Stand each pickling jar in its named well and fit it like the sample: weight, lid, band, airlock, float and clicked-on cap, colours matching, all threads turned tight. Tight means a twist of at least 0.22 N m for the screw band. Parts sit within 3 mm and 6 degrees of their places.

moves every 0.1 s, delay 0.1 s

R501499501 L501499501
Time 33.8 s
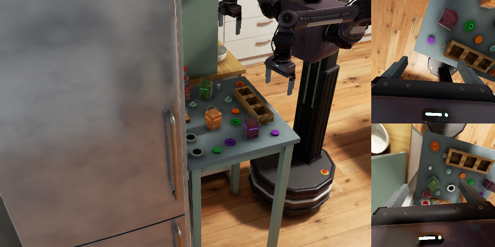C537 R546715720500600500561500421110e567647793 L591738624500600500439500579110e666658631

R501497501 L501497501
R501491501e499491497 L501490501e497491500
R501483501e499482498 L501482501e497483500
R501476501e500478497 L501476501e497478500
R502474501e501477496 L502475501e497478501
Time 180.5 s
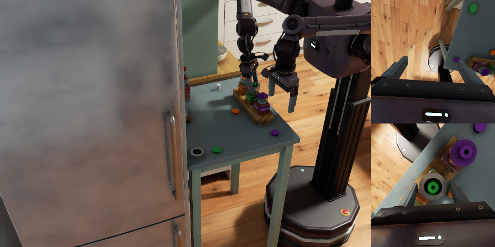C537 R573768675521597491461500408068e565672750 L581719569500600500457500590110e656639560

R501500500505494514500
R501499500503496510500
hold
R501500501
hold
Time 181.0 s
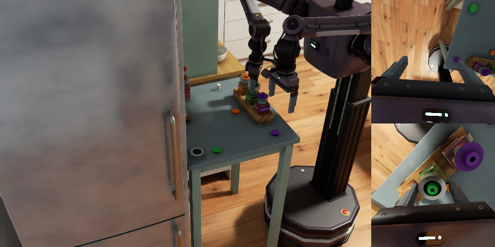C537 R573768674500600500470500405068e561668741 L581719569500600500457500590110e656639560

hold
hold
R501499500500500500460
R501499500500500500460
R501499500500500500460
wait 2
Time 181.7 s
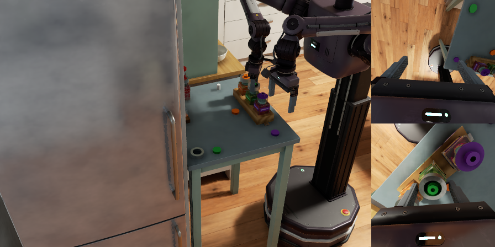C537 R573768674500600500470500405067e561668741 L581719569500600500457500590110e656639560

R501500501500500500460
R501499500500500500490e501495497
R501499500500500500490e501495496
R501500500501502500490e498501497
R501500501501513500500e498503498
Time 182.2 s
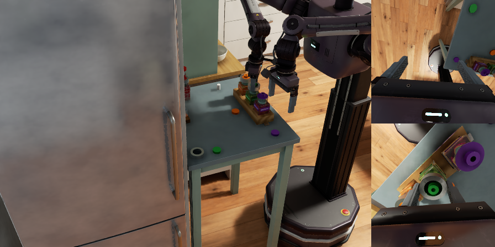C537 R573768674500600500470500405057e562667740 L581719569500600500457500590110e656639561

R501501501500527500500
R501501501500540500500
R501501501501549500500
R501501501501553500500e498503498
R501501501501554500500
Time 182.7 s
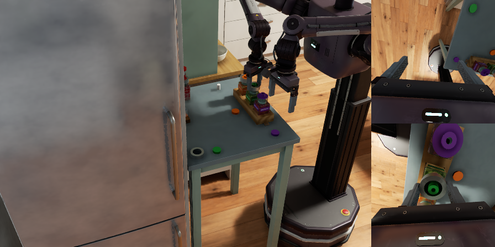C537 R573768674500600500417500444057e561670741 L582719569500600500457500590110e656639561

R501501501501554500500
R501501501500555500500
R501501501500555500500e498505500
R501501501500554499500
R501501501500553499500e499505500
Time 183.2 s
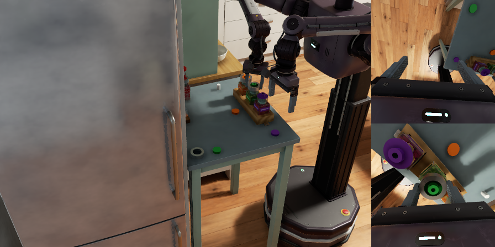C537 R573768674500600500409500542056e561672742 L581719569500600500457500590110e656639561

R501501500500554500500
R501501500500554500500e499503501
R501501500499554500500
R501501500499554500500
R501501500499554500500e499506502
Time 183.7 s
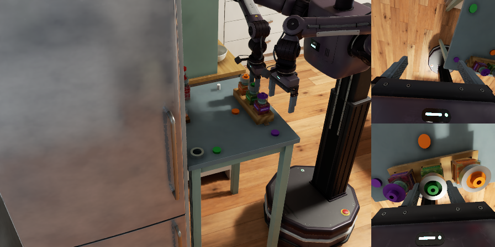C537 R573768675500600500477500597056e561674742 L582719569500600500457500590110e656639561

R501501500499553500500e501494499
R501501500499553500500
R501501500499554500500e501499500
R501501500499554500500
R500501500500553501500
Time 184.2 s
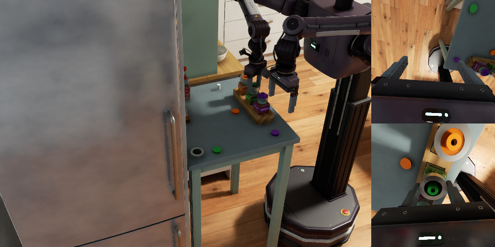C537 R574768675500600500578499563056e561674742 L581719569500600500457500590110e656639561

R500501500500554501500
R501501500499554501500e500496498
R501501500499554501500
R501501500500554501500e499499498
R500501500500553501500
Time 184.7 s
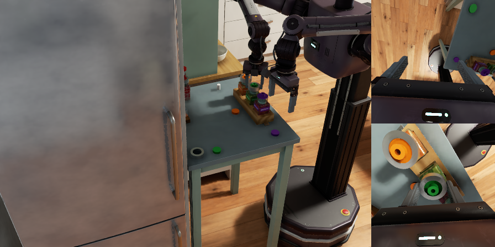C537 R574768675500600500597500477056e561674742 L581719569500600500457500590110e656639561

R501500500500547501500
R501500500500538501500
R501500501500522501500e500500497
hold
hold
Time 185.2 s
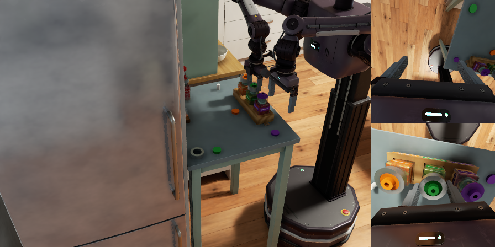C537 R574769675500600500554500416056e560675743 L581719569500600500457500590110e656639561

R500500500
R500500500500500500512
hold
hold
hold
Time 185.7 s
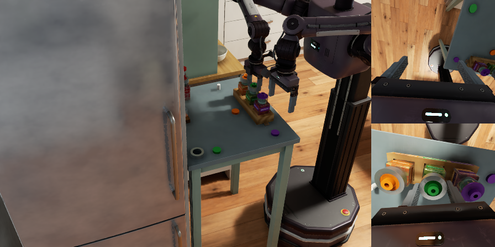C537 R573769675501600500554499416056e561675743 L581719569500600500457500590110e656639561

hold
hold
R502500501501498501500
R502500501500487500500
R501499500500473500500
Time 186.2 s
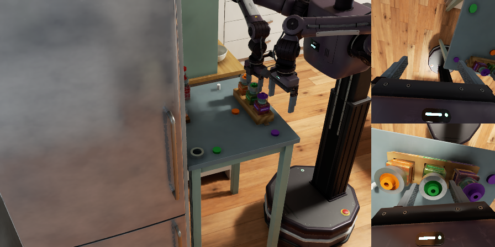C537 R574769675500600500557500418068e560675742 L581719569500600500457500590110e656639561

R500499500500460500500
R501499500500452500500e500493496
R501500501500448500500
R501499501500447500500
R501499500500447500500
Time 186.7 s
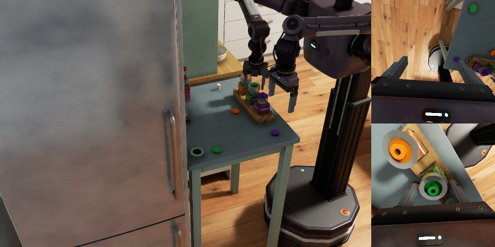C537 R573769675500600500597500477068e561673742 L581719569500600500457500590110e656639561

R501499500500447500500e500494497
R501500500500447500500
R501499500499447500500
R501499500499447500500e501495499
R501499501500447501500
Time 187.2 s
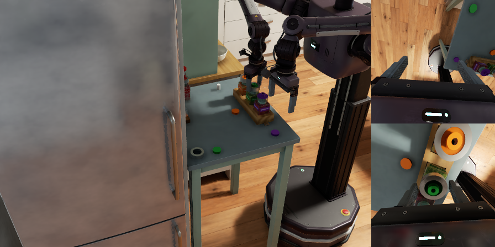C537 R573769674501600500564500576068e561672741 L581719569500600500457500590110e656639561

R501500501500447501500
R501500500500447500500e500495497
R501499500500447500500
R501499500500447500500
R502499501500448500500e501494497
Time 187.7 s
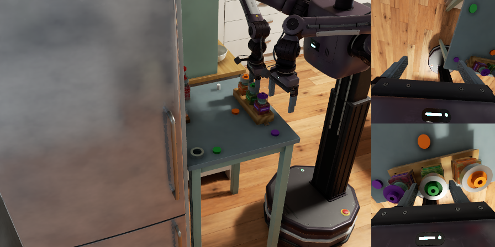C537 R573769674500600500480500598068e561668740 L581719569500600500457500590110e656639561

R501499501500448500500
R501499501500447500500e501493497
R501500500500447500500e499499498
R501500500500447500500e497507501
R501499500500447500500
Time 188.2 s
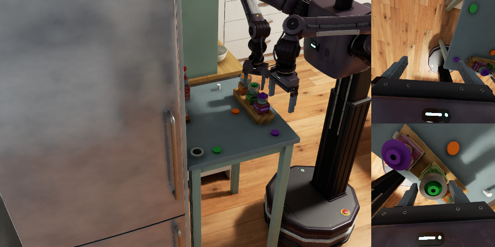C537 R573769675500600500407500536068e562666739 L581719569500600500457500590110e656639561

R501499501500447500500e500497498
R501500501500448500500
R501499500500454500500
R501499500500463500500e499504501
R501500500500478500500
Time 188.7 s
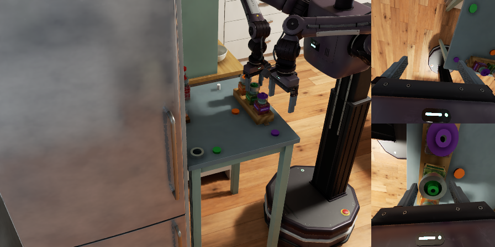C537 R573769675500600500417500444068e562666739 L581719569500600500457500590110e656639561

R501500501
hold
hold
R502499500500500500460
R501499500500500500460
R501499500500500500460
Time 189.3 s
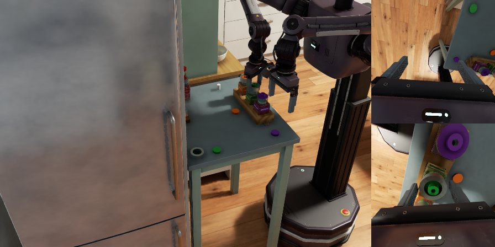C537 R574769675500600501430500429068e562667739 L581719569500600500457500590110e656639561

R501500501500500500460
R501500500500500500490
R501500500500500500490
R501500500500503500490
R501500500500514500500
R501501500500526500500
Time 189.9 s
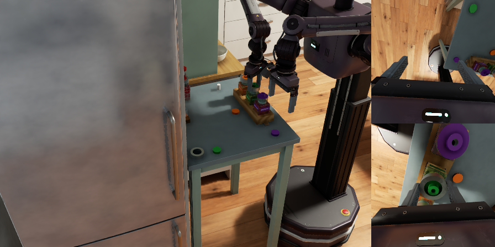C537 R574769675500600501428500430057e561667739 L581719569500600500457500590110e656639561

R501501501500539500500
R501501501500549500500
R501501500500552500500e498506501
R501501500500553500500
R501501500500553500500
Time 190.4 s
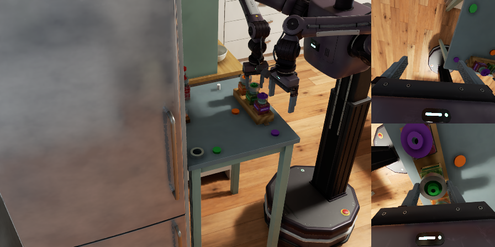C537 R573769675500600500400500497057e561670741 L581719569500600500457500590110e656639561

R501501500500553500500e499504501
R501501501500553500500
R501501500500553500500
R501501500500553500500e499504499
R502501500500553500500
